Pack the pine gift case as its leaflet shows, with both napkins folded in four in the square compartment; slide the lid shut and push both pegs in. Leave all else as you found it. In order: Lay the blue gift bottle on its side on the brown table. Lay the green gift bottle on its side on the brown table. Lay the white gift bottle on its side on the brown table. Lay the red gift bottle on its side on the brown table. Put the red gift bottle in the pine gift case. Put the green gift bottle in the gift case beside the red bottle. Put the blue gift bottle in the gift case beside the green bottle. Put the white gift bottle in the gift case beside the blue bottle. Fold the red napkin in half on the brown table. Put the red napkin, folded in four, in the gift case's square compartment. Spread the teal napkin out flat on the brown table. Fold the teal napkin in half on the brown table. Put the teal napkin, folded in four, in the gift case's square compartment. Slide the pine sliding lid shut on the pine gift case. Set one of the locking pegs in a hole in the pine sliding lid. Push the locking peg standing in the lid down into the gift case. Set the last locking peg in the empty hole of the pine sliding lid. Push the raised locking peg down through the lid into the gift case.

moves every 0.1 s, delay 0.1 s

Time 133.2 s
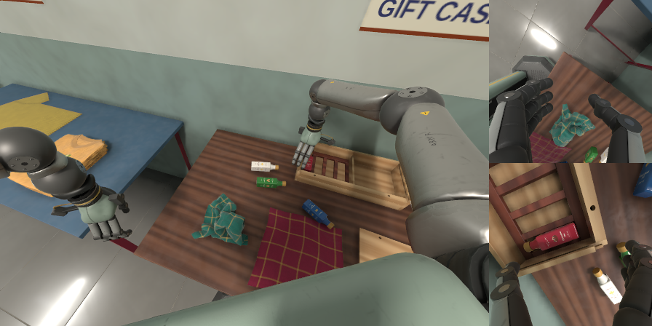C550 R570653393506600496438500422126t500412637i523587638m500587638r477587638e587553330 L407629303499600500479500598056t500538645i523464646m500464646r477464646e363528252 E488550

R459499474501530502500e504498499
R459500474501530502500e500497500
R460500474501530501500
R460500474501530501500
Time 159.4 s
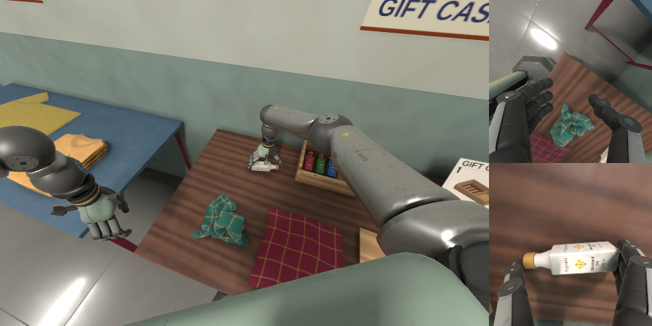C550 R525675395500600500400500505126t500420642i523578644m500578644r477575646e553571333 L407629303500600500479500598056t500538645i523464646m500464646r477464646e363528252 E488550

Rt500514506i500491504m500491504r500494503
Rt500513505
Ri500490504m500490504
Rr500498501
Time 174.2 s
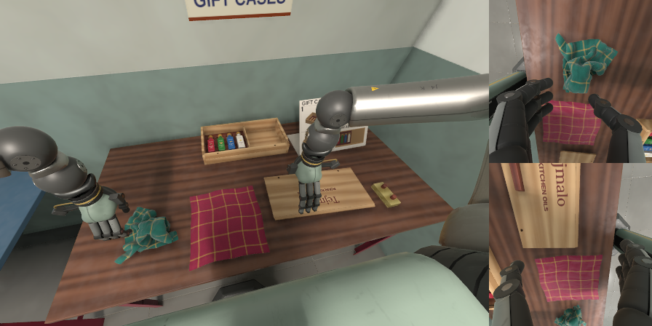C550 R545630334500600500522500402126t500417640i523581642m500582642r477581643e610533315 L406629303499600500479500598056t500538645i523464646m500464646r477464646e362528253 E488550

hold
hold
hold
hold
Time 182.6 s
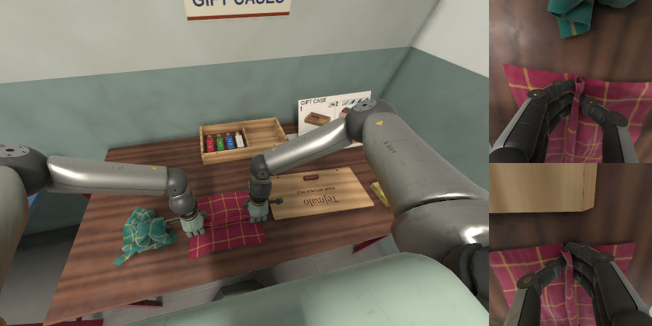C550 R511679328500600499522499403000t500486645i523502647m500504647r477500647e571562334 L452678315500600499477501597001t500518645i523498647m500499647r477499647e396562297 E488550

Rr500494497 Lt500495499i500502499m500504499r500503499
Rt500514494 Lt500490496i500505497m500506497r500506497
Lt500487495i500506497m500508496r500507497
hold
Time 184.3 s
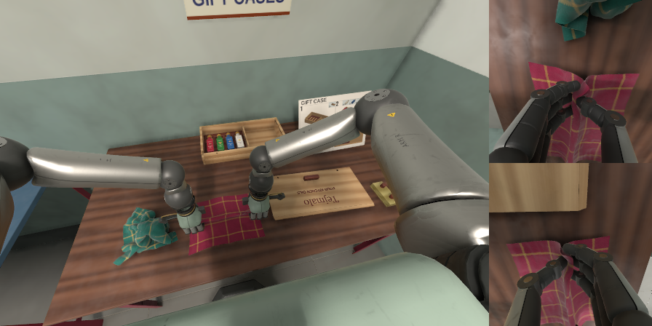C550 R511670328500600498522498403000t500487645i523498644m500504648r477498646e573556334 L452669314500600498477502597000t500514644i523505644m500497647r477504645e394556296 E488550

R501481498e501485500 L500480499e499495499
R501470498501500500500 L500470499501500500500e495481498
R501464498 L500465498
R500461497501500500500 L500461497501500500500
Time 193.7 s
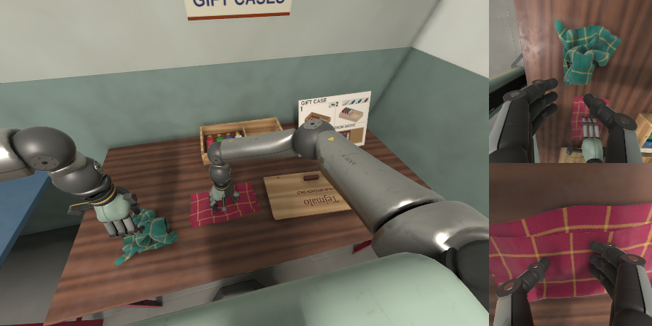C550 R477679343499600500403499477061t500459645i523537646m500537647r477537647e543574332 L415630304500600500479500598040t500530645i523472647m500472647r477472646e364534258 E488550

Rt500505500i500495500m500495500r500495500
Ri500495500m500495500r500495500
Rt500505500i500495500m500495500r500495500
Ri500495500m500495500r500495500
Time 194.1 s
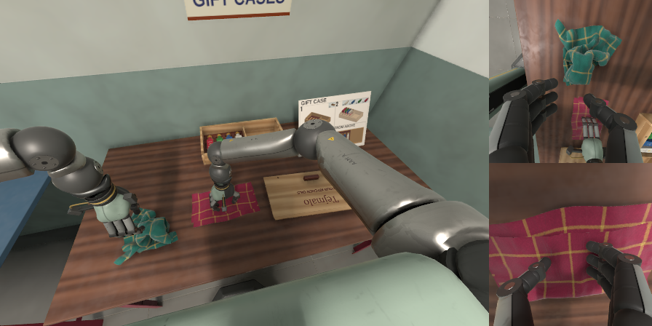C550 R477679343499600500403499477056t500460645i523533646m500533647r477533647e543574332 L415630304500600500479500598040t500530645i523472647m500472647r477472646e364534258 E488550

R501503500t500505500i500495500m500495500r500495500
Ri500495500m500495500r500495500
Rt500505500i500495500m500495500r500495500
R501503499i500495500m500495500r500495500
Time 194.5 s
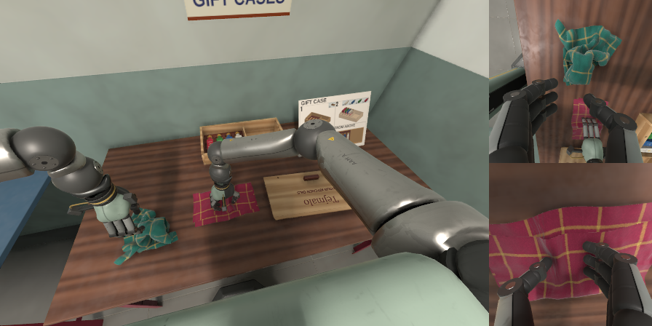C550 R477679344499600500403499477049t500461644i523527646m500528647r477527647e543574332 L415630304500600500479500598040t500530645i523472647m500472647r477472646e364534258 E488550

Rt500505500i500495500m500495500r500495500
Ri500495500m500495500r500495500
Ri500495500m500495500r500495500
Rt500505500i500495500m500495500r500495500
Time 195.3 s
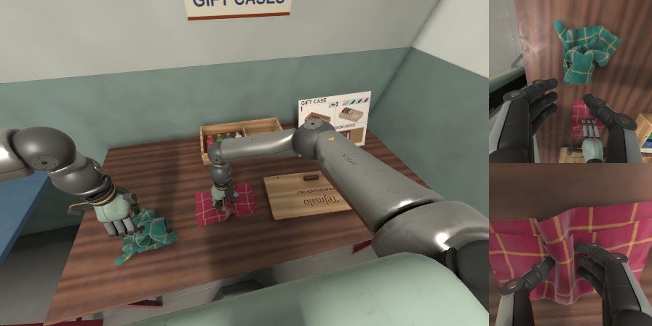C550 R477679344499600500403499477034t500465644i523516646m500517647r477516647e544574332 L415630304500600500479500598040t500530645i523472647m500472647r477472646e364534258 E488550

Ri500495500m500495500r500495500
Rt500505500i500495500m500495500r500495500
Rt500505500i500495500m500495500r500495500
Rt500501500i500495500m500495500r500494500
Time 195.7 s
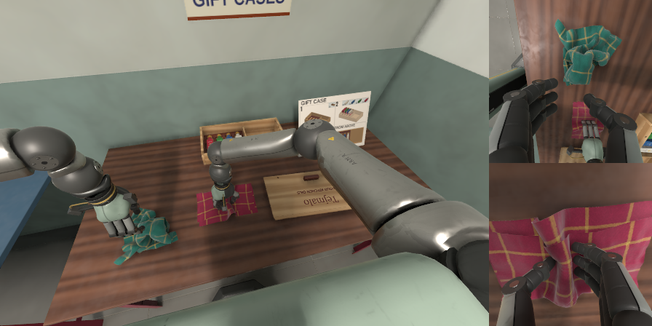C550 R477679344499600500403499477026t500467645i523510647m500511647r477511647e543574332 L415630304500600500479500598040t500530645i523472647m500472647r477472646e364534258 E488550

Ri500495500m500495500r500494500
Rt500499500i500495500m500495500r500494500
Ri500495500m500495500r500494500
Ri500495500m500495500r500495500
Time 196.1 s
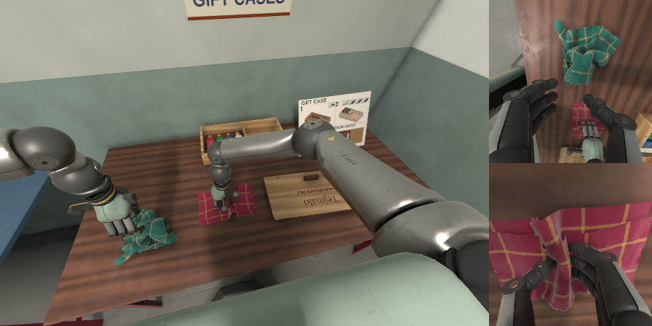C550 R477679344499600500403499477021t500466645i523504647m500505647r477505647e543574332 L415630304500600500479500598040t500530645i523472647m500472647r477472646e364534258 E488550

Rt500503499i500499499m500499499r500499499
Rt500509498i500498498m500497498r500497498
Rt500514497i500496497m500496497r500495497
Rt500514498i500495498m500495498
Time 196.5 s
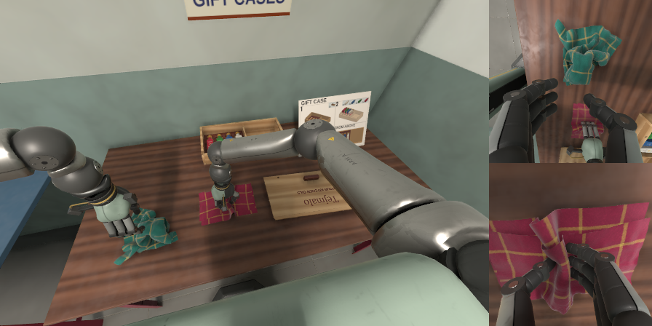C550 R477679344499600500403499477014t500469644i523501645m500502645r477501646e544574332 L415630304500600500479500598040t500530645i523472647m500472647r477472646e364534258 E488550

hold
Rt500507499i500496499m500496499r500496499
Rt500505499m500496499r500496499
R501499499t500505499i500497500m500495499
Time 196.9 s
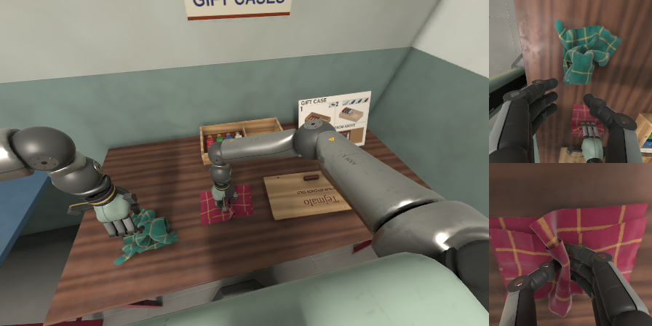C550 R477680343499600500403499477002t500479642i523496644m500498644r477496644e544574332 L415630304500600500479500598040t500530645i523472647m500472647r477472646e364534258 E488550

R501491499
R501480499t500506499r500499500
R501468499
R501460498e504475506
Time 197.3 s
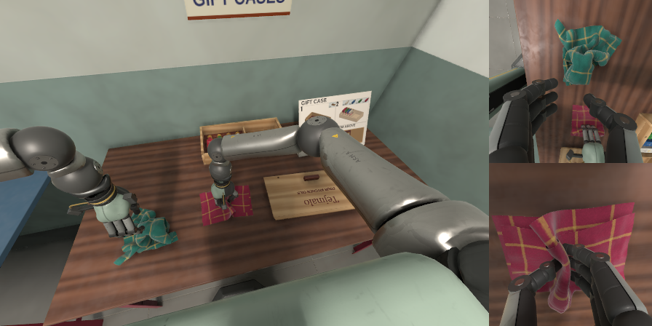C550 R477674343498600500403498477000t500480643i523495644m500498645r477495644e545572332 L415630304500600500479500598040t500530645i523472647m500472647r477472646e364534258 E488550

R501456499t500506498e502469506
R501455499e500464505
R501456499e500460503
R502457499e499454501
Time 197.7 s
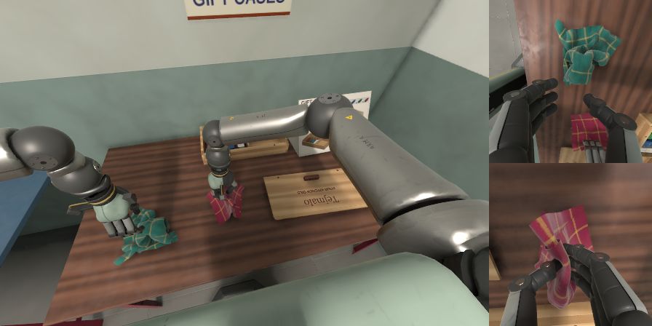C550 R477655343498600500403498477000t500480643i523495644m500498645r477495644e547559335 L415630304500600500479500598040t500530645i523472647m500472647r477472646e364534258 E488550

R505458500e502456499
R511459502500500499500e505459497
R523465508500501497500e511465496
R534472514500501496500e518474497
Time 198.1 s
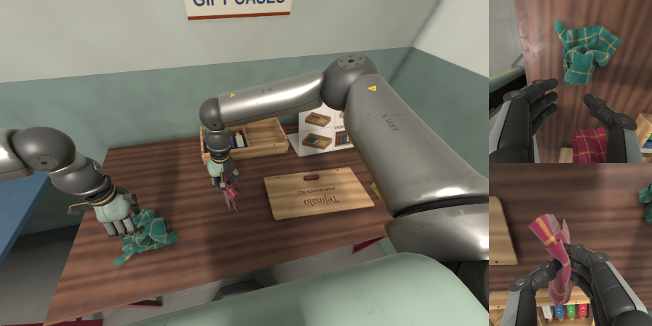C550 R480638345499600500403499477000t500480643i523495644m500498645r477495644e549540335 L415630304500600500479500598040t500530645i523472647m500472647r477472646e364534258 E488550

R541483517500502495500e519478496
R546490520500502494500e517479495
R546493520500502494500e518486496
R547493520501503494500e520491497
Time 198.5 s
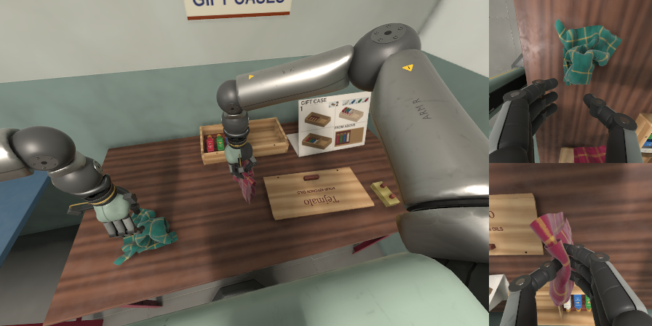C550 R495631352505600501402505480000t500480643i523495644m500498645r477495644e558529333 L415630304500600500479500598040t500530645i523472647m500472647r477472646e364534258 E488550

R547494519501503494500e519494497
R547494520501502494500e518494496
R547494520501502494500
R547493521501503494500
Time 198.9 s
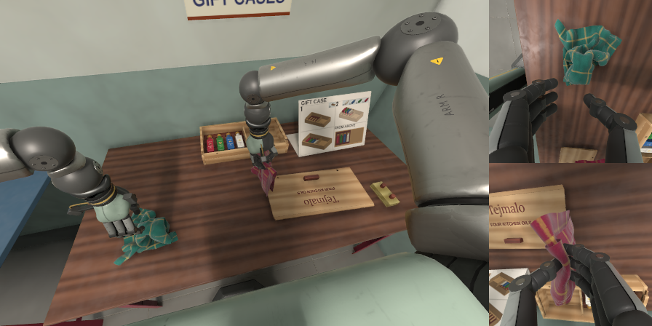C550 R518628362515599501402515484000t500480643i523495644m500498645r477495644e567525331 L415630304500600500479500598040t500530645i523472647m500472647r477472646e364534258 E488550

R546493520501503494500
R546494520501502494500
R546494520501502494500e510495496
R546493520501502494500
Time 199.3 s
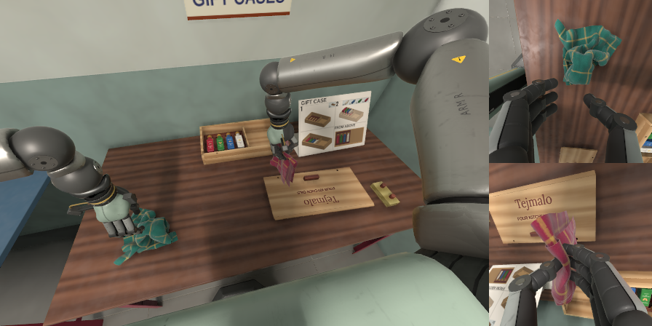C550 R538625372523597502404523488000t500480643i523495644m500498645r477495644e574524330 L415630304500600500479500598040t500530645i523472647m500472647r477472646e364534258 E488550

R546493520502502494500
R544494519502502494500
R538495516501502495500
R528496511501502497500
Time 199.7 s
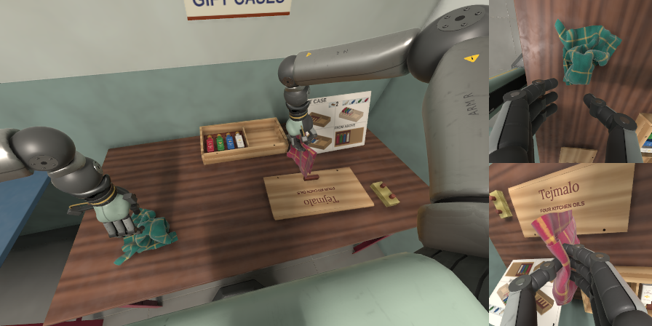C550 R558623381532595503406532491000t500480643i523495644m500498645r477495644e579523328 L415630304500600500479500598040t500530645i523472647m500472647r477472646e364534258 E488550

R515497505501501498500
hold
hold
hold
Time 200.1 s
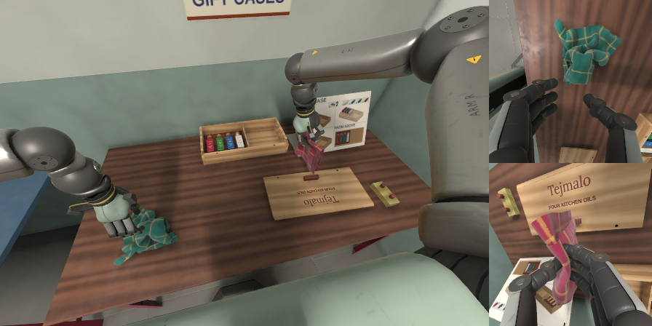C550 R563622383534594503406534493000t500480643i523495644m500498645r477495644e580523328 L415630304500600500479500598040t500530645i523472647m500472647r477472646e363534258 E488550

hold
hold
hold
R500500499
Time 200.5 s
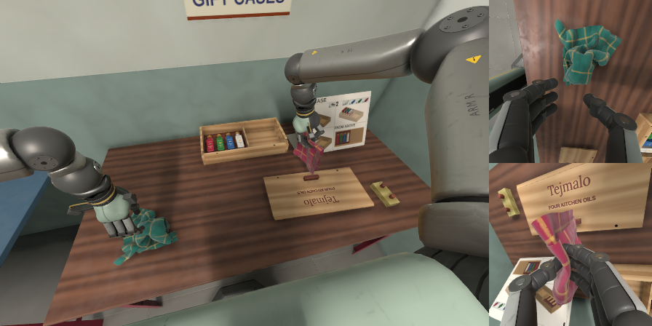C550 R563622383534594503406534493000t500480643i523495644m500498645r477495644e580523328 L415630304500600500479500598040t500530645i523472647m500472647r477472646e364534258 E488550

hold
hold
hold
hold
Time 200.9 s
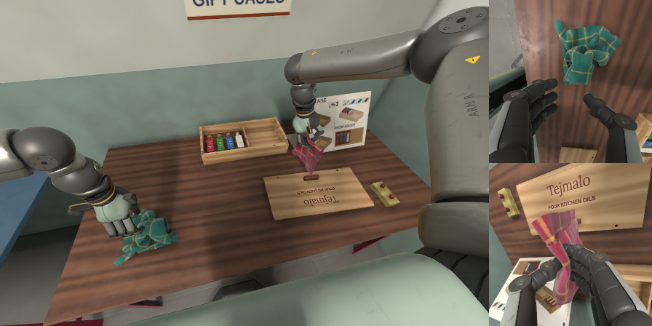C550 R563622383534594503406534493000t500480643i523495644m500498645r477495644e580523328 L415630304500600500479500598040t500530645i523472647m500472647r477472646e364534258 E488550

B503500501
B510500505
B521500510
B531501515
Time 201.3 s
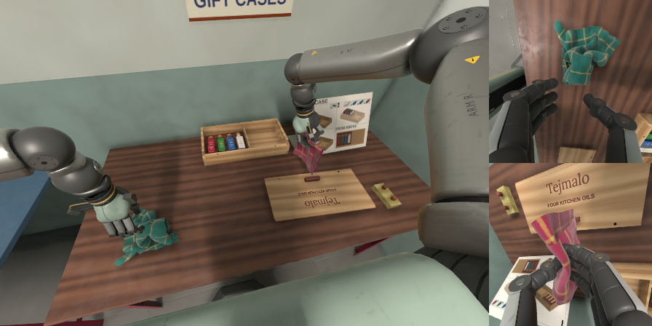C550 R563622384534594503406534493000t500480643i523495644m500498645r477495644e580523328 L415630305500600501479500598040t500530645i523472647m500472647r477472646e363535259 E488550

B540501519
B545502522
R499499499 B547502523
B548502523
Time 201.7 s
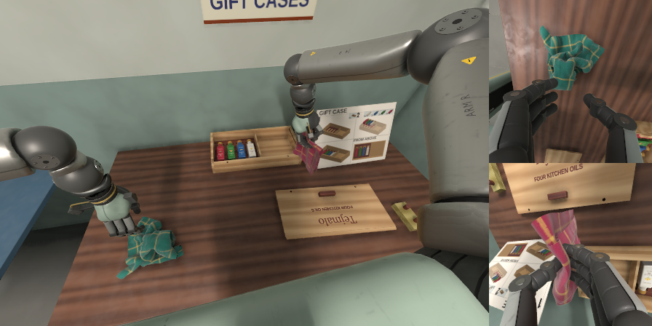C550 R563623384534594503406534493000t500480643i523495644m500498645r477495644e581523324 L415630304500600500479500598040t500530645i523472647m500472647r477472646e365534256 E488550

B543501520
B536501518
B528501514
B518500509
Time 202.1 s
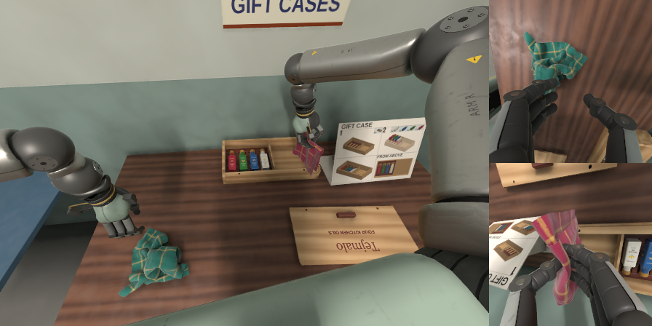C550 R563622383534594503406534493000t500480643i523495644m500498645r477495644e581523326 L415630303500600500479500598040t500530645i523472647m500472647r477472646e364534256 E488550

B507500504
hold
hold
hold
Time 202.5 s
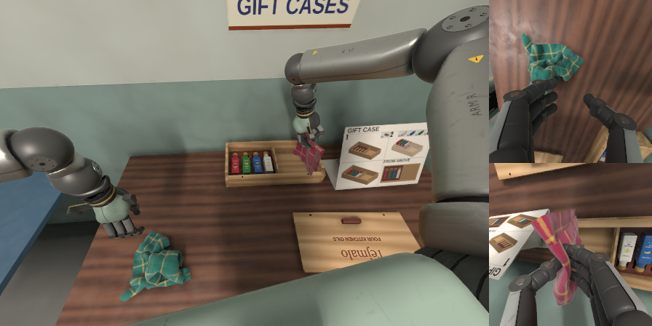C550 R563622383534594503406534493000t500480643i523495644m500498645r477495644e581523327 L415630303500600500479500598040t500530645i523472647m500472647r477472646e363534257 E488550

hold
hold
hold
hold
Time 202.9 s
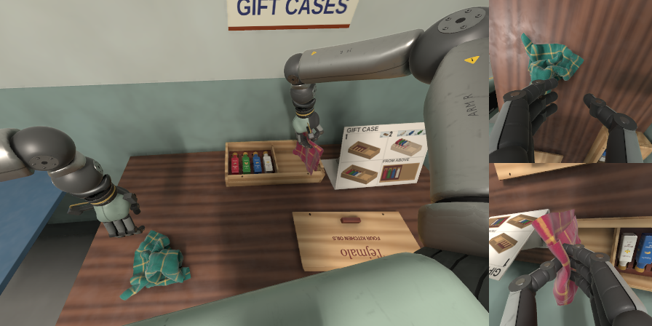C550 R563622383534594503406534493000t500480643i523495644m500498645r477495644e580523328 L415630304500600500479500598040t500530645i523472647m500472647r477472646e364534258 E488550

hold
hold
hold
hold
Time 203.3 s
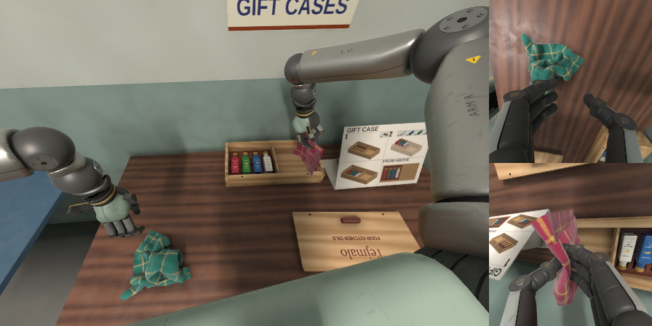C550 R563622383534594503406534493000t500480643i523495644m500498645r477495644e580523328 L415630304500600500479500598040t500530645i523472647m500472647r477472646e363534258 E488550

hold
R505499510
R511499522t500504499m500496498r500500501
R516500534t500502500i500501501m500497499r500501501
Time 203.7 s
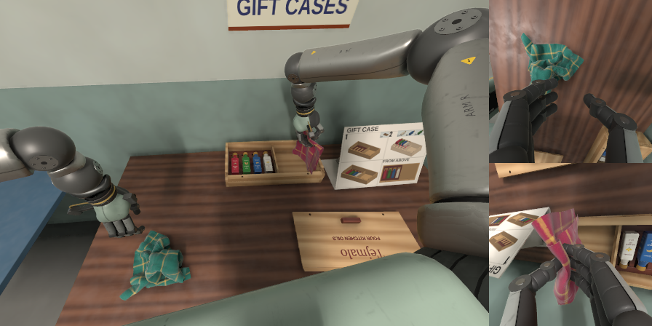C550 R564622386534594503406534493000t500480643i523495644m500498645r477495644e579523328 L415630304500600500479500598040t500530645i523472647m500472647r477472646e364534258 E488550

R519503540500500499500t500501500m500498499
R516516530500500498500r500501500
R513530516501500496500t500501500i500501500
R510538506501500495500t500500501r500501500
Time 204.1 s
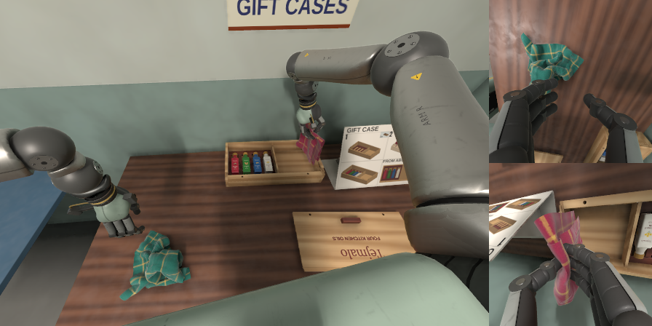C550 R571627400535594502407535493001t500480643i523496645m500498646r477496645e570531332 L415630304500600500479500598040t500530645i523472647m500472647r477472646e364534257 E488550

R507540501501500496500i500501500
R505540498501500497500m500499500
R501538499e490535504
R494533499e488536502
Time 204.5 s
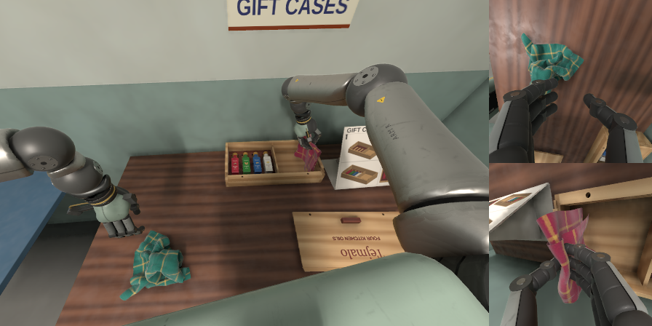C550 R573644401541591502409541493001t500479644i523497645m500498646r477497645e565544335 L415630304500600500479500598040t500530645i523472647m500472647r477472646e364534258 E488550

R489531498
R484528497501500501500r500501500
R481526497501500503500
R481522498500500506500
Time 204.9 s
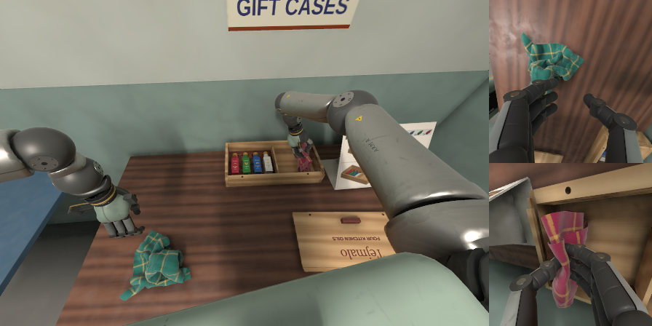C550 R568658401540592503408540493001t500479644i523497645m500498646r477497645e560557335 L415630304500600500479500598040t500530645i523472647m500472647r477472646e364535258 E488550

R481521497500500509500
R482519497500500511500
R483519497499500512500
R486515498499500510500i500501500
